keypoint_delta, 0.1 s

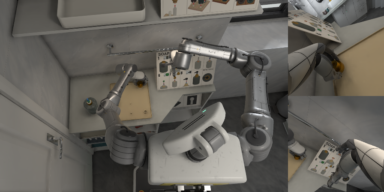R 162 1027 663, 0 100 0, 0 0 100, 104, tips 9 -10 133, 25 112 135, 7 113 135, -11 113 131. L -31 1359 717, 0 100 -1, -98 0 -18, 38, tips 14 -22 134, 26 -76 136, 7 -76 136, -11 -43 71. Camera 1388, 0 91 41, 100 0 0

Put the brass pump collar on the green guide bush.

R500500500500500500500500500 L488478494518501499484501498t501482496i499508498m500507497r500500497
